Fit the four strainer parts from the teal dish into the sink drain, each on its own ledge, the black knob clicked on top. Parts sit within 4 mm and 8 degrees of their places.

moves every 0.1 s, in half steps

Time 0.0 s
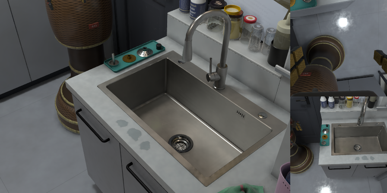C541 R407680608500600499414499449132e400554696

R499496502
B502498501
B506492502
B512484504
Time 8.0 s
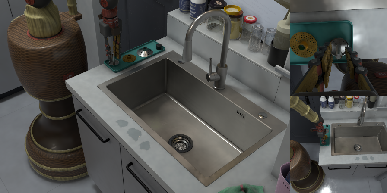C541 R455735592500600500421500439028e402580616

hold
R497496501500500500472
hold
hold
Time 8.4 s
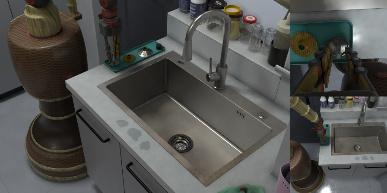C541 R455735592500600500421500439026e401580616

hold
hold
hold
hold
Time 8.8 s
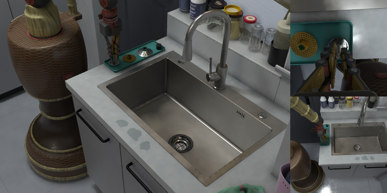C541 R455735592500600500421500439010e401580616

hold
hold
hold
R498492499
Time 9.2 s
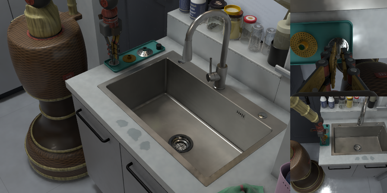C541 R455735592500600500421500439009e402580616

R498474499
R498456499
R497446501
R497452501
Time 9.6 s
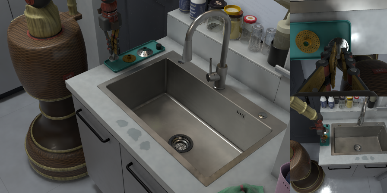C541 R455727592500600500421500439009e396577619

R497470501
R498488499
hold
hold
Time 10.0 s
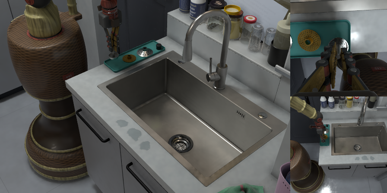C541 R455725591499600500421500439009e394576620

hold
hold
R511498487
R530498468
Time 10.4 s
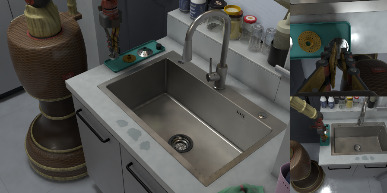C541 R457725590500600500421500439009e395576620

R553500446
R566500432
R572502426
R573504424
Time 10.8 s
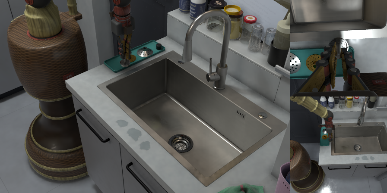C541 R471726576499600501421500439009e406581612

R573514424
R572526426
R567544430
R562558437
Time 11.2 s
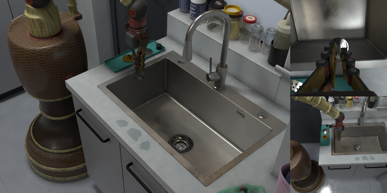C541 R486733561498600501421499439009e420590601

R556570443
R549578449
R543586456
R542590458
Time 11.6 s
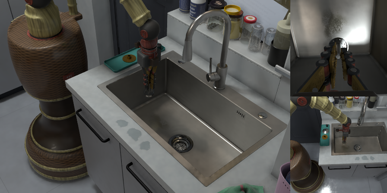C541 R497750550498600501421499439009e434604590

R542590459
R542590458
R543588456
R546584453
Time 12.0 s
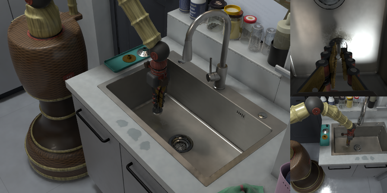C541 R507769541498600501421499439009e445622582

R550576448
R556566441
R563556435498500495500
R567546430
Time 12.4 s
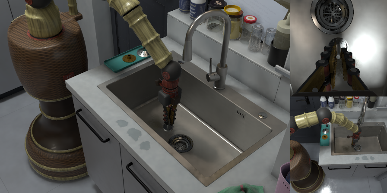C541 R519783528499600500421500439009e453643574

R562532433
R553520438
R541510455
R527504471
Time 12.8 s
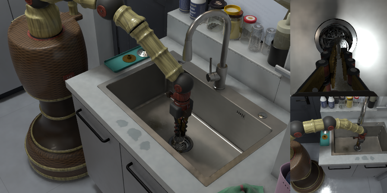C541 R530788516500600500421500439009e457661568

R513498488
hold
hold
R497496501
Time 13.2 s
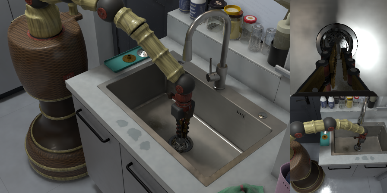C541 R531788515501600499421500439009e458663568

R497500501
R499510504
R500522506
R500530506
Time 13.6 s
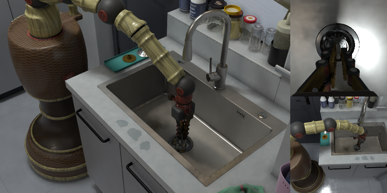C541 R531792516500600500421500439009e458666568

R498532506500500500500
R497530503
R497526501
R497520501
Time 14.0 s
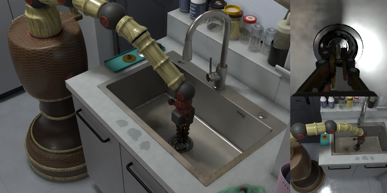C541 R531799516500600500421500439009e459672568

R497512501
R497502501
hold
hold
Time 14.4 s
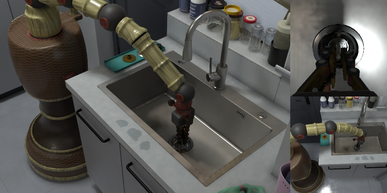C541 R532800516500600500421500439009e459674568

R497502501500500500514
hold
hold
hold
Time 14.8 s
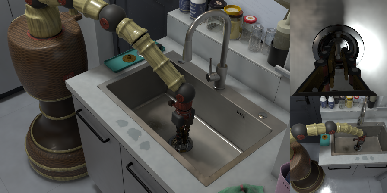C541 R532801516500600500421500439015e459674568

hold
R496492501
R495480502
R495462502
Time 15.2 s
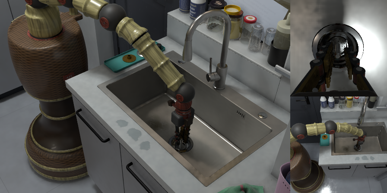C541 R531799516500600500421500439023e459673568

R489442513500500500523
R471436534
R454440558
R442448575
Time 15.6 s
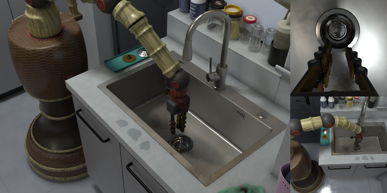C541 R525787525500600499421500439032e457655571

R438450582
R440442581
R446430576502500501500
R450420570
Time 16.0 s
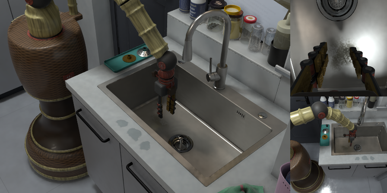C541 R513775541501600499421500439046e451634580

R456412565
R462408561
R463406557
R466402556
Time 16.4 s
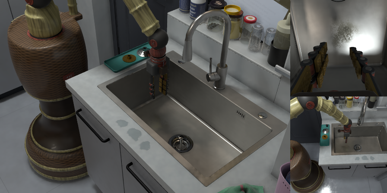C541 R505757553501600499421500439046e442614589

R464404560
R462406561
R458414566
R453422573
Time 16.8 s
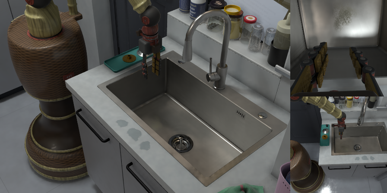C541 R497739567501600499421500439046e431598600

R446438581
R442452588
R439470591
R437484595
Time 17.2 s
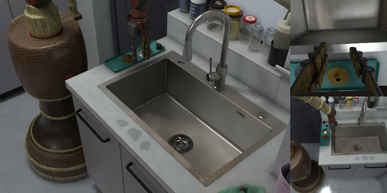C541 R485731585501600499421500439046e419587611

R438496593
R443498586
R450500570
R464498549
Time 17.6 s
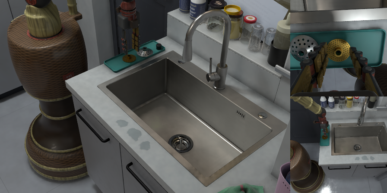C541 R474732601501600499421500439046e410583619

R479498529
R491498514
hold
hold
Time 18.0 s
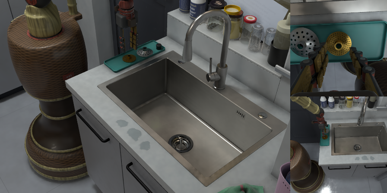C541 R473732604500600500421500439046e408582621

hold
R498510499500500500493
R498526499
R498540499
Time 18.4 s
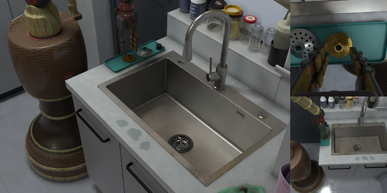C541 R473736603500600500421500439046e411583620

R498540499
R498532499
R496520499
R496508501
